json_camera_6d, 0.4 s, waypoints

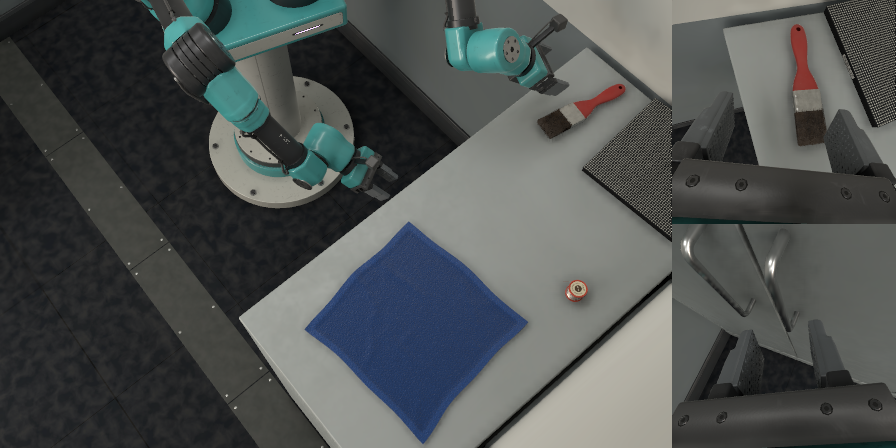R 121 -92 1731, 80 50 33, -39 85 -34, 44. L 454 -326 1520, 76 6 65, 27 88 -39, 85. Camera 2350, -6 -39 -92
{"right": {"position": [0.121, -0.092, 1.731], "rotation": [0.450, -0.146, -0.881, -0.391, 0.854, -0.342], "gripper": 0.044}, "left": {"position": [0.454, -0.326, 1.520], "rotation": [0.595, -0.470, -0.652, 0.266, 0.880, -0.392], "gripper": 0.085}}

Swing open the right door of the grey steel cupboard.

{"right": {"position": [0.175, -0.058, 1.757], "rotation": [0.450, -0.146, -0.881, -0.391, 0.855, -0.341], "gripper": 0.036}, "left": {"position": [0.454, -0.326, 1.520], "rotation": [0.596, -0.471, -0.651, 0.267, 0.880, -0.393], "gripper": 0.085}}
